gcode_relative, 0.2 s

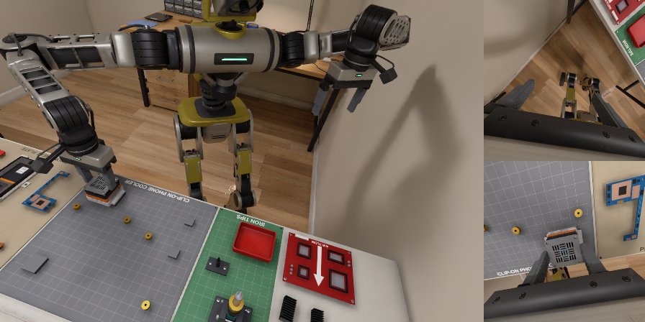R 275 -397 66, 0 0 -100, -55 -83 0, 59. L 318 231 260, 0 0 -100, -1 -100 0, 110. Base. Camera 741 -228 571, -64 31 -70, 32 94 13

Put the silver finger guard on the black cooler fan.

T1 G91 G1 X-0.2 Y0.0 Z-2.4 A0.0 B0.0 C0.0 S49.8
